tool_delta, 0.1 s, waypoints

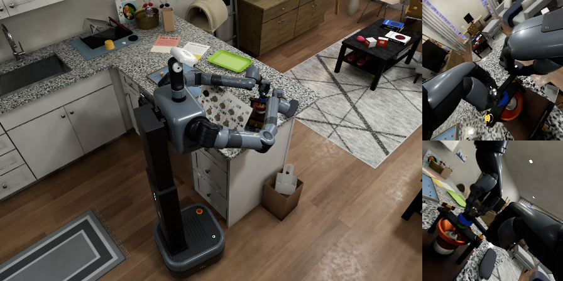R 364 1282 1609, 3 82 57, 4 -57 82, 0, tips 17 37 123, 24 49 123, 6 57 125, -14 43 56. L 298 1273 1652, -1 100 1, -73 0 -69, 15, tips 18 -29 123, 25 -61 124, 6 -61 125, -13 -40 62. Base. Camera 1494, -2 71 70, 100 2 0

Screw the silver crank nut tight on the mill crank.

R499500502500500500500t501510497i500498499m500486492r500500500 L500499500500501547486t501479493i499509497m500510495r500500498 B500500500
